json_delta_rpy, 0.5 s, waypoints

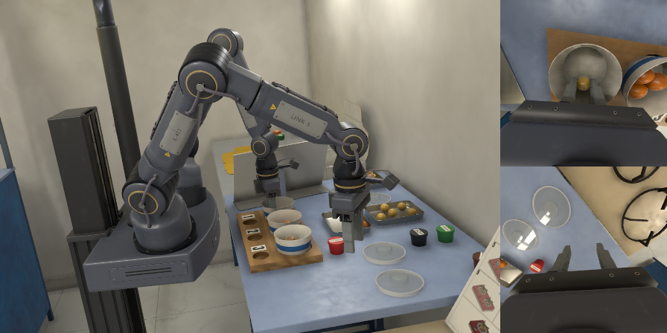R 502 -318 991, 1 1 -100, -50 -86 -1, 49. L 336 143 884, 0 0 -100, 17 -99 0, 25. Base. Camera 329 -1271 1472, -3 96 -29, 99 0 -11

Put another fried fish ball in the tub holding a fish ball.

{"right": {"position": {"x": 0.1, "y": -0.1, "z": -0.1}}, "left": {"position": {"x": 2.6, "y": -0.8, "z": 13.3}, "grip": 0.28}, "base": {"forward": 0.1, "left": -0.1, "turn_left": 0.0}}
